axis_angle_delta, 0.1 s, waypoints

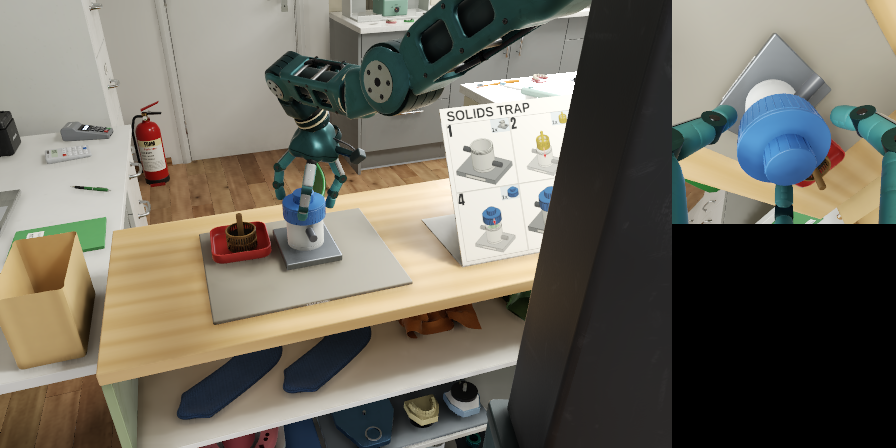R 485 335 972, -12 20 -97, -49 84 23, 92, tips 0 -55 153, 47 27 152, -47 27 153. Camera -411 241 1442, 86 3 -50, 3 -100 -2

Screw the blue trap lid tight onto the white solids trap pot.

position: 0.0 0.1 0.0; rotation: -0.24 -0.80 -0.55 0.3; gripper: 7.5; thumb: 0.0 1.0 0.0; index: -0.9 -0.5 0.0; middle: 0.9 -0.5 0.0
